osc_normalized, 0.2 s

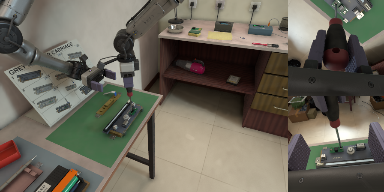R 165 -211 190, 85 51 -9, 51 -86 0, 94. L 251 -149 207, 0 -1 -100, -89 46 0, 32. Base. Camera 847 -447 621, -68 42 -60, 55 83 -4

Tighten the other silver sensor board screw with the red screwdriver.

[0.000, 0.000, 0.000, 0.000, 0.000, 0.000, -0.99, 0.001, -0.003, 0.050, -0.005, -0.001, 0.113, 1.00, 0.000, 0.000, 0.000]
